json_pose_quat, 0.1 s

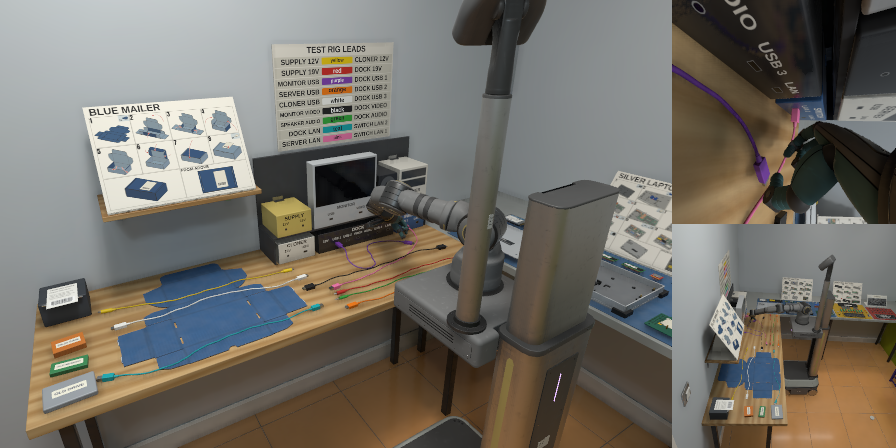R 561 -186 27, -44 -37 -82, 64 -77 0, 14, tips 14 20 90, 14 59 92, 5 36 62. Base. Camera -619 847 753, 79 -47 -40, -52 -86 -1
{"arm": {"position": [0.561, -0.186, 0.027], "rotation": [0.102, 0.898, 0.322, -0.284], "gripper": 0.014, "thumb": [0.014, 0.020, 0.090], "index": [0.014, 0.059, 0.092], "middle": [0.005, 0.036, 0.062]}, "base": [0.000, 0.000, 0.000]}

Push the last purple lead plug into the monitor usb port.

{"arm": {"position": [0.559, -0.187, 0.021], "rotation": [0.101, 0.899, 0.318, -0.284], "thumb": [0.013, 0.021, 0.090], "middle": [0.005, 0.037, 0.061]}}
